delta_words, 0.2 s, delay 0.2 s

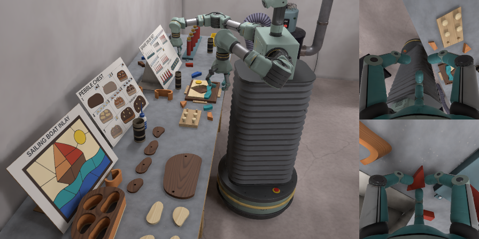R -27 966 2256, 0 100 0, 100 0 -5, 26, tips 0 -21 132, 18 10 133, -18 10 133. L 191 757 1407, 0 100 0, -99 0 12, 37, tips 0 27 133, 23 -14 133, -23 -13 132. Base. Camera 981, 0 55 83, 100 0 0

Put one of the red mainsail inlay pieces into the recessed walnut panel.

R right 0 close 17t500501499i496498499m504498499 L open 1t500499500i500500500m500500500 B500500500
